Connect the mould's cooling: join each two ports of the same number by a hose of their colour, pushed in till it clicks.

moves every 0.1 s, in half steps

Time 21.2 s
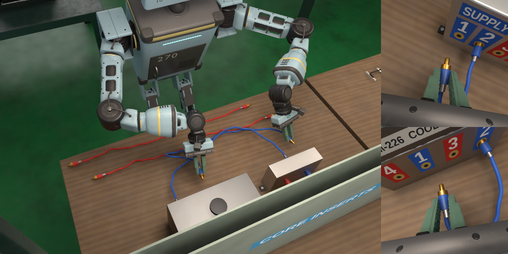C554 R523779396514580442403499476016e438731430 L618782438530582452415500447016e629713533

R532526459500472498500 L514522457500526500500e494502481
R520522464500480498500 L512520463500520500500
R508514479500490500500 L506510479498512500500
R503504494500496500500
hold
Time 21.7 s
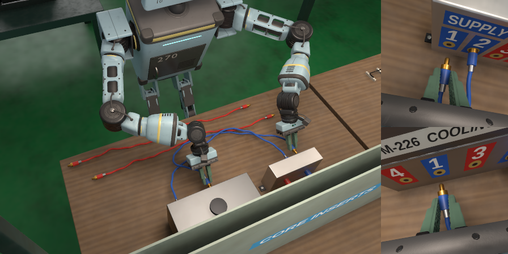C554 R528784388524580445408500461016e439732430 L621786430522582447408500461016e628714530

R498500500
R498502496 L500502498
R505508488 L505508488
R510514479498500500500 L512514477
R513510475 L513512473
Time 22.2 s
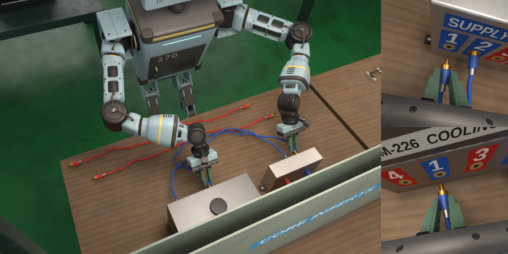C554 R529785386524580444408500461016e441733431 L622787428522582447408500461016e627715528

R510504477 L513504475
R508498483 L508498481
R506500484 L508498485
R506500484 L506500484
R508500485 L506500484
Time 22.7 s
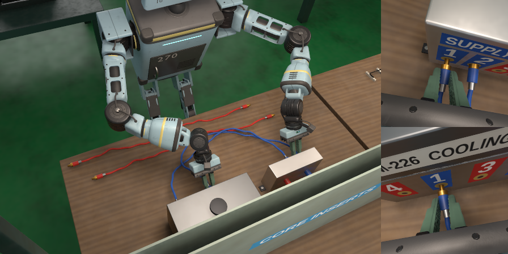C554 R531786381524579444408500461016e444733431 L624788423522582447408500461016e625716523

hold
L503502492
hold
hold
R506498484 L505500488
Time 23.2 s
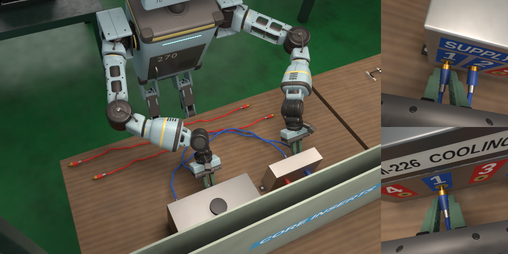C554 R531786381523580445408500461016e445733431 L625788422522582448408500461016e624716523

R506498477 L508500483
R507498473 L510500477
R509498469 L513500473
R510498463 L515500469
R510498459 L515500467
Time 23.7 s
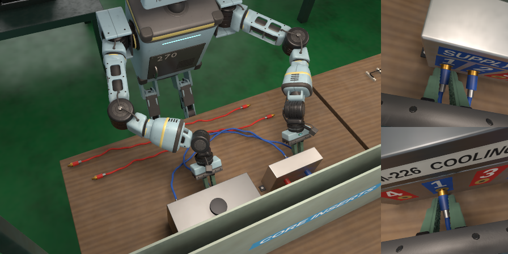C554 R532785380523581447408500460016e447732431 L625787420522583449408500461016e623716520

R510498459 L515500469
hold
hold
hold
R506498477 L510500477
